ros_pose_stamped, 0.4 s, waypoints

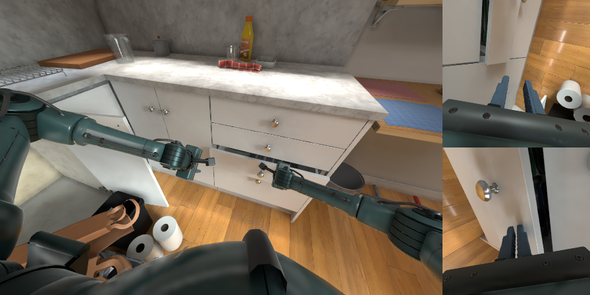R 616 -162 562, 71 -11 -69, 68 -12 72, 5. L 477 186 689, 57 -8 -82, -81 13 -58, 28. Base. Head 12 42. Camera 111 17 1144, 73 15 -67, 21 -98 0
right_pose: {position: {x: 0.6161, y: -0.1618, z: 0.5622}, orientation: {x: 0.702, y: 0.595, z: 0.256, w: 0.296}}
right_gripper: {position: 0.0053}
left_pose: {position: {x: 0.4768, y: 0.1862, z: 0.6889}, orientation: {x: -0.621, y: 0.723, z: -0.226, w: 0.200}}
left_gripper: {position: 0.0278}
base: {forward: 0.0000, left: 0.0000, turn_left: 0.000}
head: {pan: 0.209, tilt: 0.733}

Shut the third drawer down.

right_pose: {position: {x: 0.6278, y: -0.1641, z: 0.5613}, orientation: {x: 0.699, y: 0.593, z: 0.261, w: 0.304}}
right_gripper: {position: 0.0077}
left_pose: {position: {x: 0.4771, y: 0.1862, z: 0.6887}, orientation: {x: -0.622, y: 0.723, z: -0.226, w: 0.199}}
base: {forward: 0.0000, left: -0.0001, turn_left: 0.000}
head: {pan: 0.211, tilt: 0.733}
